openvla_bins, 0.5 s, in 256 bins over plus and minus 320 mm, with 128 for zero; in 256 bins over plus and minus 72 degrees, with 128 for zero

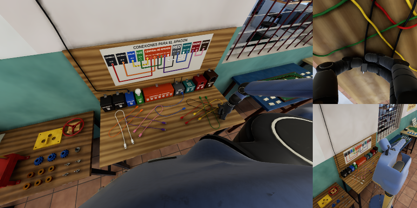R 616 108 1005, 2 59 81, 32 -77 55, 7, tips 0 -17 157, 15 9 159, -15 15 159. Base. Head -20 54. Camera 884, -1 -58 -81

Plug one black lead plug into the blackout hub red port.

128 116 113 128 120 116 0 128 128 128 128 128 128 128 128 128 128 128 128 128 128
